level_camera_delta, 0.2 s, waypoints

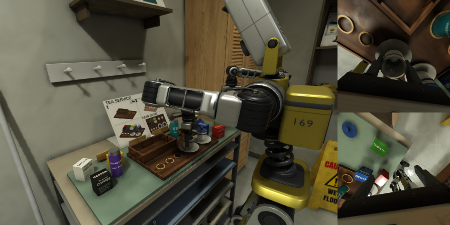R 374 304 1038, 0 100 0, 100 0 -3, 110. L 88 428 804, 0 100 0, 34 0 94, 57. Base. Camera 501, -1 31 95, 100 4 0

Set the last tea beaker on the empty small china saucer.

R500500500 L500502500500500500494
